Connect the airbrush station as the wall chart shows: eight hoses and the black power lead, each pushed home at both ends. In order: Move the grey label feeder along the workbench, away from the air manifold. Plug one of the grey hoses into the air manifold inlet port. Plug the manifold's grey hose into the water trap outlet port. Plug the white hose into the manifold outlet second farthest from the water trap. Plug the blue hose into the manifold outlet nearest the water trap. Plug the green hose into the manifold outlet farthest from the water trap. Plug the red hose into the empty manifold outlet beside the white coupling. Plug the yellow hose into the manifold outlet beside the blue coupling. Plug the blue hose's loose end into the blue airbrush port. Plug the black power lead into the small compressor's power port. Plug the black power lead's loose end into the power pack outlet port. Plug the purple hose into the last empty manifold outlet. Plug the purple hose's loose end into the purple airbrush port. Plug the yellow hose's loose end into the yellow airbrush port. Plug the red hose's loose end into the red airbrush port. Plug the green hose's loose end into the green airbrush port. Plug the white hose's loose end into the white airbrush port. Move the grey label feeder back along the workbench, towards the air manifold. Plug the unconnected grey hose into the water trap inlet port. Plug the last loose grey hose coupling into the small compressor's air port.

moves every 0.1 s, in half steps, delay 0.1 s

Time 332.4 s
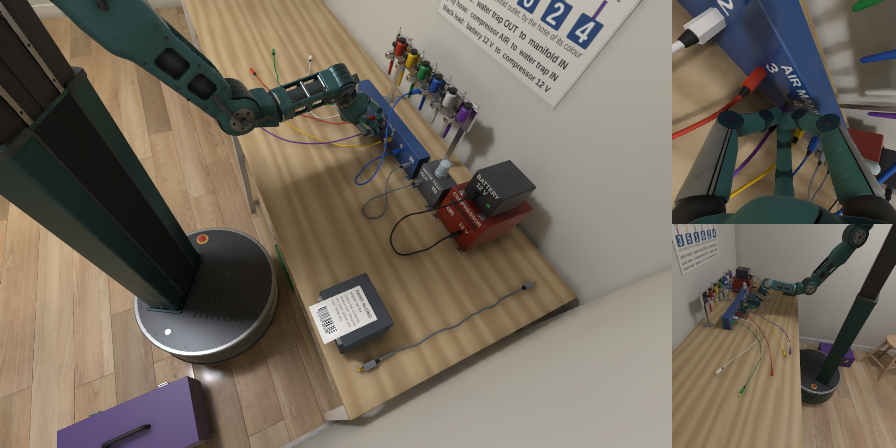C556 R546651446573567513553455428000t500490649i501500644m491505650e458601390

R520496509t498526482m541482454
R520496509t498526482m541482454
R522494511t498526483m542482454
R524496511t498526483m541482455
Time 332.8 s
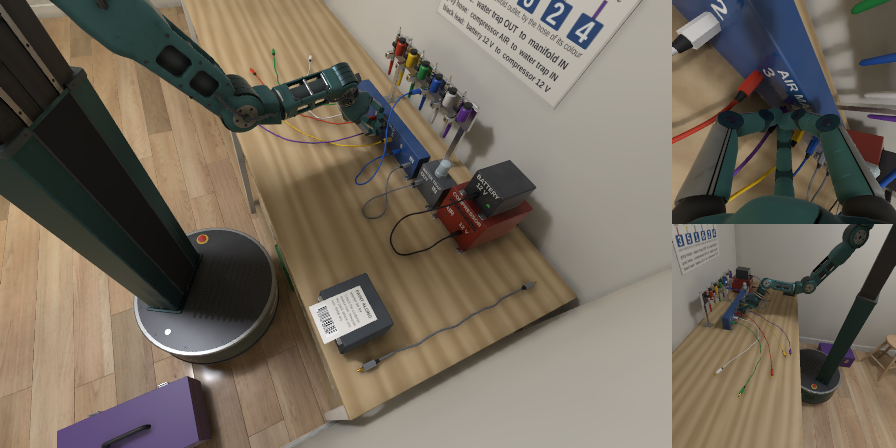C556 R548651447573567512554455429000t500490649i500500644m491505649e460600391

R526496513t498526483m542482454
R526496513t500529478m537479461
R522494511
R523494509
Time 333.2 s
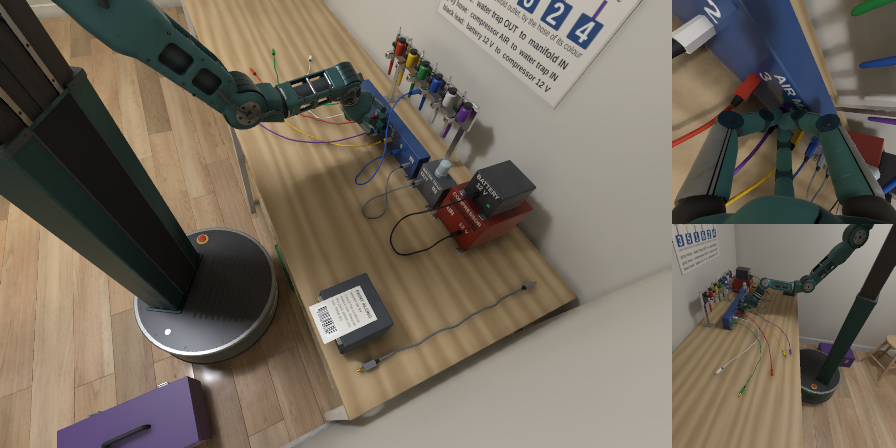C556 R549651447573568512554455429000t500490649i500500644m490506650e462598392

hold
hold
R511498504t500526482i478488478m534480467
R500500500t500512493i493496494m520489485
R496500498t500494502i512507506m498501500
